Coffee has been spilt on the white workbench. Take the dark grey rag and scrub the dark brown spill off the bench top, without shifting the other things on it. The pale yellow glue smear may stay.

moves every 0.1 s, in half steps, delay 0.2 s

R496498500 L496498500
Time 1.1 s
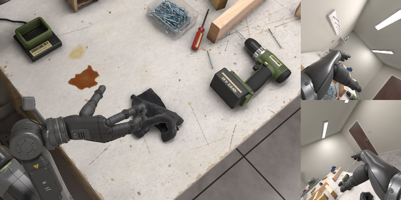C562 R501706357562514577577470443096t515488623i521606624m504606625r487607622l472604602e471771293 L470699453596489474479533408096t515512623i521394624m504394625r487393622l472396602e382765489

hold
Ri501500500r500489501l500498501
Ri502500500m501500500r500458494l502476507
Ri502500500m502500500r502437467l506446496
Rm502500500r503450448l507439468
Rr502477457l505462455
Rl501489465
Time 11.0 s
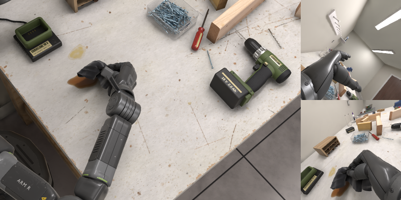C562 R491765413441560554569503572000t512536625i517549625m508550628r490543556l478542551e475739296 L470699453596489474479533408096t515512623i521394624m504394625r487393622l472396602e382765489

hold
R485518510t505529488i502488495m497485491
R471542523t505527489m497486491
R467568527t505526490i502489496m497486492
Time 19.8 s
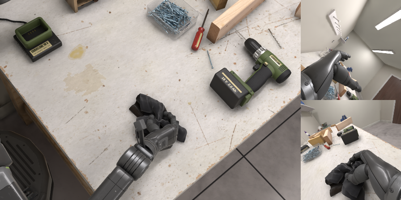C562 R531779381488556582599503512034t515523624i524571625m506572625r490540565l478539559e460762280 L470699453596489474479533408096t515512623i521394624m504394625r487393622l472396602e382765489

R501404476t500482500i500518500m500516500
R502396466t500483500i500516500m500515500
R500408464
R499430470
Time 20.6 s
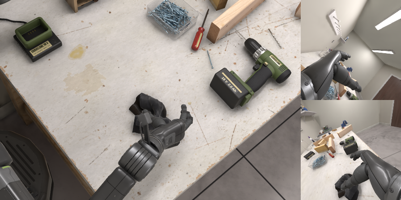C562 R532752372488556582599503512093t515493624i524601625m506601626r490540566l478539559e462761282 L470699453596489474479533408096t515512623i521394624m504394625r487393622l472396602e382765489

hold
hold
hold
hold
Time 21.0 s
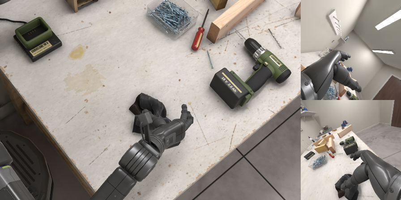C562 R532752372488556582599503512093t515493624i524601626m506601626r490540566l478539559e462761282 L470699453596489474479533408096t515512623i521394624m504394625r487393622l472396602e382765489

hold
hold
hold
hold
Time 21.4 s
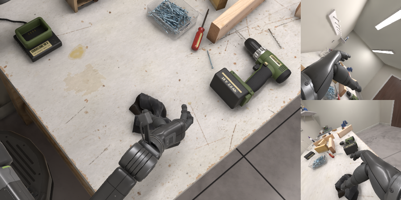C562 R532752372488556582599503512093t515493625i524601626m506601626r490540566l478539559e462761282 L470699453596489474479533408096t515512623i521394624m504394625r487393622l472396602e382765489

hold
hold
hold
hold
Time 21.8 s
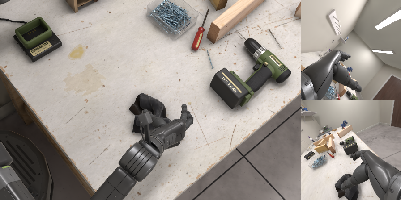C562 R532752372488556582599503512093t515493625i524601626m506601626r490540566l478539559e462761282 L470699453596489474479533408096t515512623i521394624m504394625r487393622l472396602e382765489

hold
hold
hold
hold
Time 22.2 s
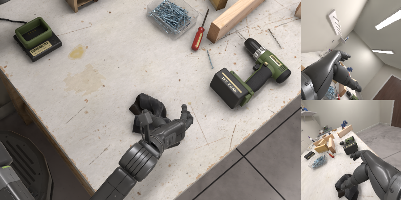C562 R532752372488556582599503512093t515493625i524601626m506601626r490540566l478539559e462761282 L470699453596489474479533408096t515512623i521394624m504394625r487393622l472396602e382765489

done
